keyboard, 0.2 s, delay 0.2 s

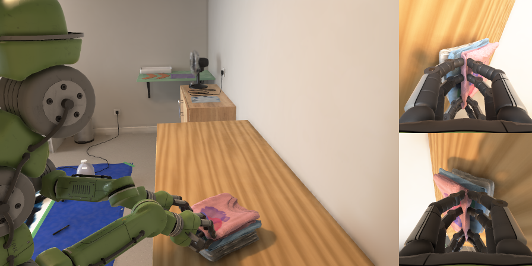R 19 600 779, 58 61 54, -48 79 -38, 0, tips 19 -5 147, 18 11 145, -18 8 146, -18 -11 147. L -51 599 871, 67 61 42, 49 -79 38, 1, tips 17 7 146, 18 -9 145, -18 -9 145, -18 9 147. Base. Camera 688, 0 34 94, 100 1 0

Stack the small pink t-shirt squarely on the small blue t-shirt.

R> x1 L> x1
